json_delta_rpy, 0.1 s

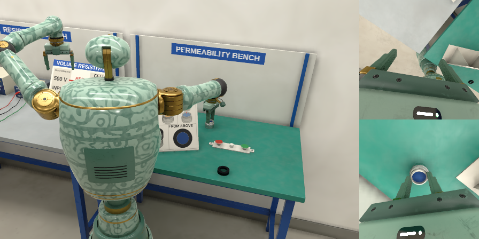R 512 -530 49, -1 0 -100, -75 66 0, 41. L 479 275 399, 0 0 -100, 0 -100 0, 110. Base. Camera -1149 -109 976, 87 -12 -48, -12 -99 3

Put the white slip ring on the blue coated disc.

{"right": {"position": {"x": 0.5, "y": 0.1, "z": 0.3}, "grip": 0.48}}
